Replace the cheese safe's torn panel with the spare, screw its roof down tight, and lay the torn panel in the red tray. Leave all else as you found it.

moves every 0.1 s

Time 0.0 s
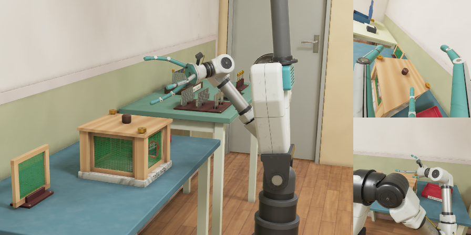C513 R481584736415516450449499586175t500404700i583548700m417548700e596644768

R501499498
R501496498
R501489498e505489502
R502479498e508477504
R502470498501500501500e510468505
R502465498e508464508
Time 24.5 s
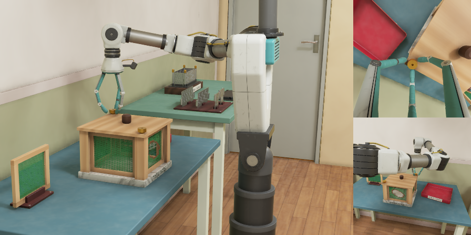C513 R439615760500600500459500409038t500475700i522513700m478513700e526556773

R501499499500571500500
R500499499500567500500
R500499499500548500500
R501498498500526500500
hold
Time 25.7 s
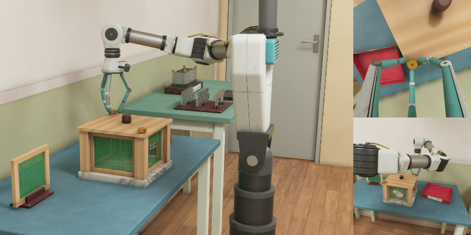C513 R439615760500600500405500469033t500478700i520512700m480511700e526558773

R500499498500494500500t500505500i496497500m505498500
R500499498500488500500t500505500i495498500m505498500
R500498498500479500500t500501500i499500500m504498500
R500498499500463500500t500505498i495497498m504497498
R500499499500447500500t500512496i487491495m514493495
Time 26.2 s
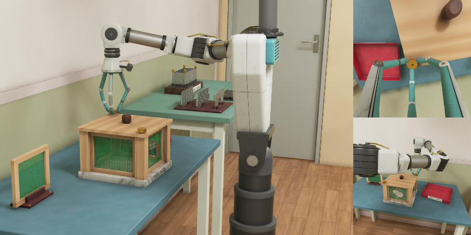C513 R439615760500600500415500447026t500481700i517510700m484508700e526557773

R501499498500437500500t500515495i482488493m518492493
R501498498500433501500
R501498498500432501500
R501498498500431500500t500514495i483487492m519493493
R501498498501431500500t500513496i484487493m518494494
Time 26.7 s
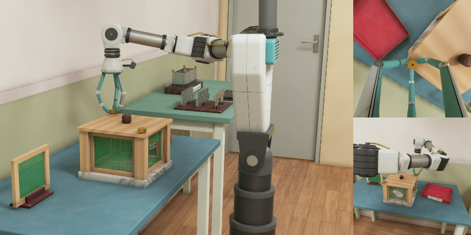C513 R439615760500600500493500400023t500483699i516510699m484507699e526556773

R501498498500431500500
R502498499500432500500m518495494
R502498499500432500500e501495501
R502498499500432500500t500514496i483486493m520494493
R502498499500431500500t500516495i480485492m522493492
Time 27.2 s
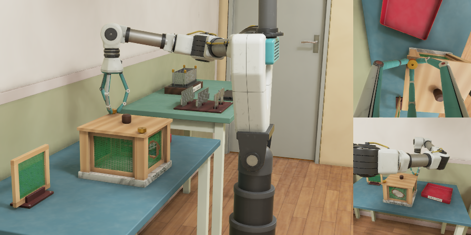C513 R439615760500600500580500440023t500483699i516510699m485508699e526555773

R502498500500431501500t500518494i478483490m525491490
R502498500500431501500i477483490m526491490
R502498500500431500500
R501498500500431500500
R501498500500432500500
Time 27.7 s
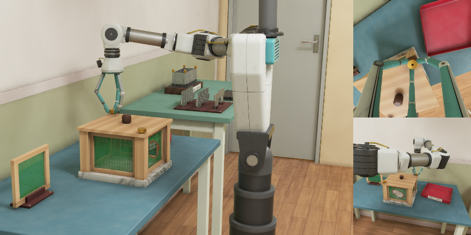C513 R439615760500600500594500535022t500483699i516510699m485508699e526554773

R501498500500432500500
R501498501500432501500
R500498501500431501500
R500498500500431501500
R500498500500431500500i477483489m526492490
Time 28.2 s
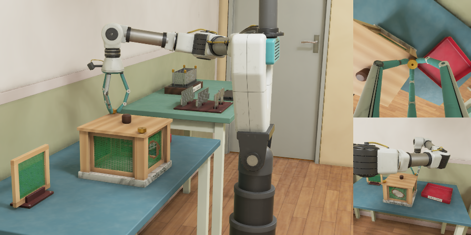C513 R439615760500600500522500598022t500483699i516509699m485508699e527553774

R499498500501431500500
R499498500500431500500
R499498499500432501500
R499498499500432501500
R499498499500431501500
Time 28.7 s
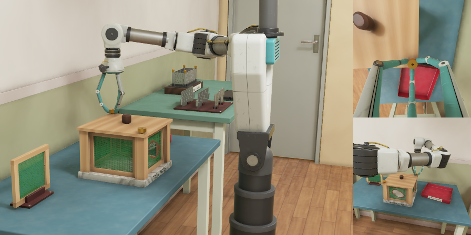C513 R439615760500600500430500572022t500483699i517509699m486508699e527552774

R499498498500435500500e499495500
R499498498500453500500
hold
hold
hold
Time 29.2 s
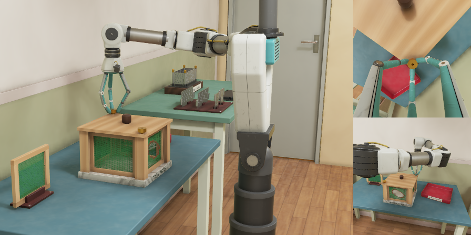C513 R439615761500600500402500519022t500483699i517509699m486508699e527551774

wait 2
Rt500509498i487492496m513496496
R500498498500502500500t500499500i500500501m500500501
R500498498500504500500i501500500m499500500
R500498498500508500500t500499500i501501500m499501500
R500499498501526500500t500499499i502501499m499501499
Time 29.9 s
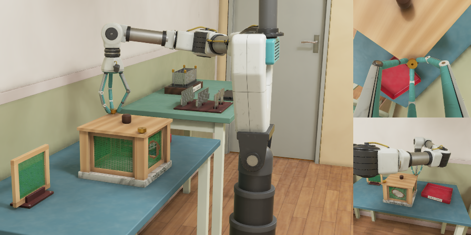C513 R439615761500600500402500522027t500480699i519509700m484509700e527551774

R500499498501546500500t500498499m498502499
R501499498501562500500t500495500i503503500m495503500
R501498498500568500500i502502500
R501498498500570501500
R501498499500570501500m498501500
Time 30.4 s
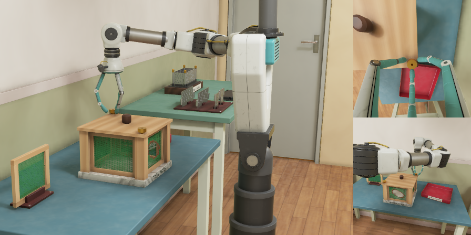C513 R439615760500600500449500586037t500475699i522512699m479512699e527552773

R501499499500571500500
R501499499500571500500
R500499499500571500500
R500498498501570500500
R501498499501570500500
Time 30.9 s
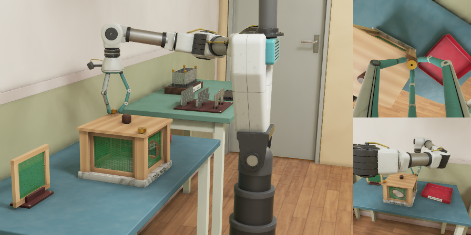C513 R439615760500600500547500588038t500475699i522512699m478513699e527553773

R501498498500570500500
R501498499500571500500
R501498499500571500500
R501499499500571500500e500500500
R501499498501570500500
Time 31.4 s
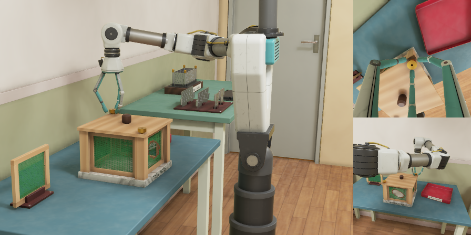C513 R439615760500600500600500506038t500475699i522512699m478513699e526554773

R501499498501570500500
R501499498500571500500
R501499499500571500500
R501498499500571500500
R501498499500570500500
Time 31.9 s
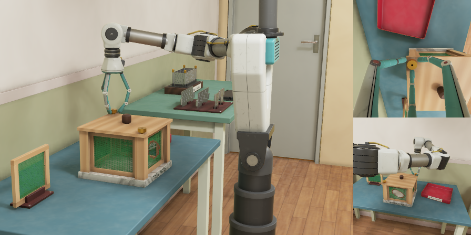C513 R439615760500600500557500418038t500475699i522512699m478513699e527555773

R500498498501570500500
R500499499501571500500
R501499498500571500500
R501499499500571500500
R501498499500570500500
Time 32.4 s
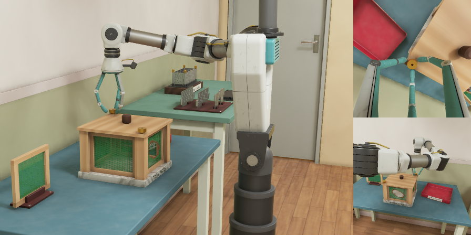C513 R439615760500600500459500409038t500475699i522512699m478513699e526556773

R501498499500570500500
R501498498500567500500
R501499498500548500500
R501499498500526500500
hold
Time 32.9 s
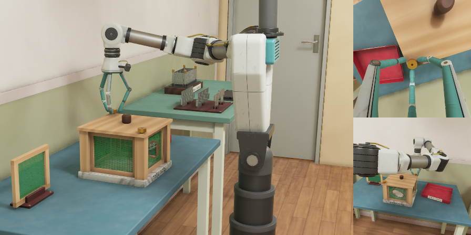C513 R439615760500600500406500467038t500475699i522512699m478513699e526558773

R501498499
hold
hold
hold
R501499499500499500500t500502500i498499500m502499500
R501499499500498500500t500505500i496498500m504498500
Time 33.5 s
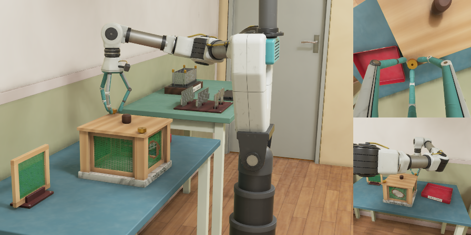C513 R439615760500600500405500468036t500476699i521512699m479512699e526558773

R501499498500497500500i496498500
R501499498500494500500t500505500i496498500m504498500
R500498498500487500500t500504500i496498500m504498500e501496501
R500498499500478500500t500505500i499500500m504498500
R500498499500463500500t500501500i499500500m500499500
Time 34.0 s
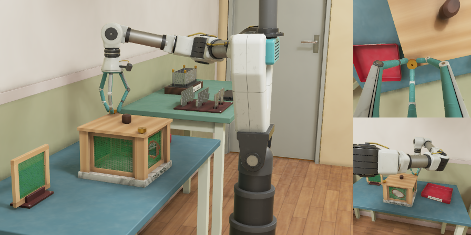C513 R439615760500600500413500452026t500481700i518510700m483510700e526557773

R500498499500448501500t500507498i490494497m509495497
R500498499500438501500t500514495i481488493m518490493
R501498499500433501500t500520492i475485489m524487490
R501498499501432500500
R500498498501432500500m522486490
